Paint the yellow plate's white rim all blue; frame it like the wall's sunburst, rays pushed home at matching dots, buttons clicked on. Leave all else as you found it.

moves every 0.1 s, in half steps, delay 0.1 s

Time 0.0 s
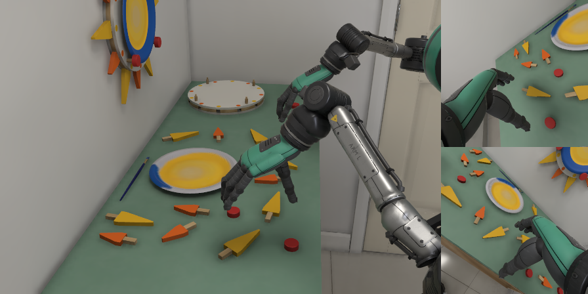C527 R551619521500600500400500503096t515488623i521606624m504606625r487607622l472604602e639595572 L516617429500600500600500495096t515512623i521394624m504394625r487393622l472396602e574603356

hold
B503500498
B509499493
B518498486
B527498479
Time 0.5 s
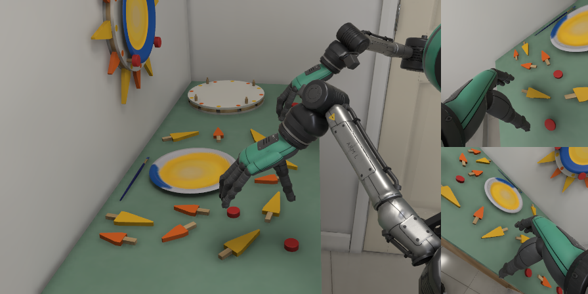C527 R551618523500600500400500504096t515488623i521606624m504606625r487607622l472604602e639595573 L514617431500600500600500494096t515512623i521394624m504394625r487393622l472396602e572603357

B534497474
B537497471
B537496471
B534497473
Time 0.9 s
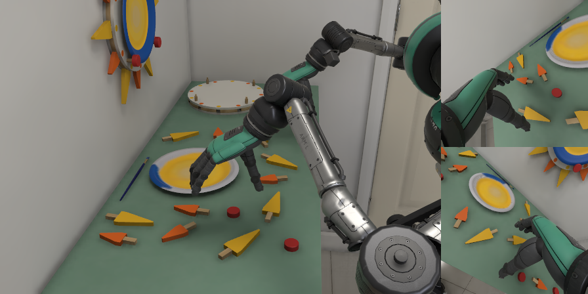C527 R542619532500600500401500512096t515488623i521606624m504606625r487607622l472604602e635595575 L499617443500600500599500487096t515512623i521394624m504394625r487393622l472396602e554603364

B529497478
B521498483
B512499490
hold
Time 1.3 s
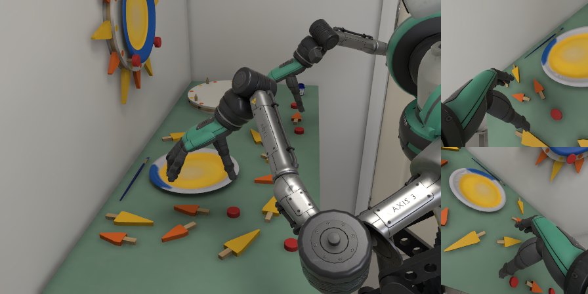C527 R537619540500600500402500517096t515488623i521606624m504606625r487607622l472604602e632595577 L488617453501600500598499481096t515512623i521394624m504394625r487393622l472396602e537603372

hold
hold
hold
hold
